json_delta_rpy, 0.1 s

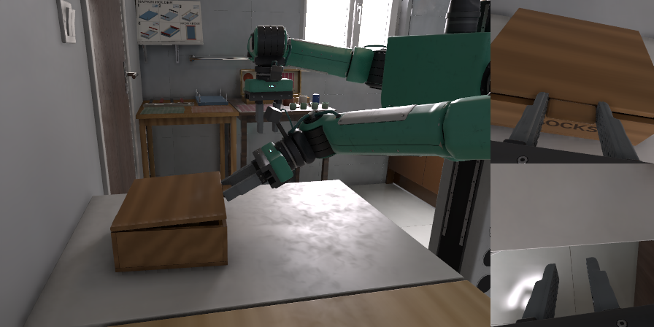R 539 -82 170, 0 -1 -100, 100 -1 0, 30. L 696 124 99, 85 -16 -50, -18 -98 0, 50. Base. Camera 866 763 361, -29 -91 -30, -95 30 1

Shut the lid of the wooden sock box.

{"left": {"position": {"x": -0.6, "y": 0.0, "z": -2.0}, "grip": 0.36}}
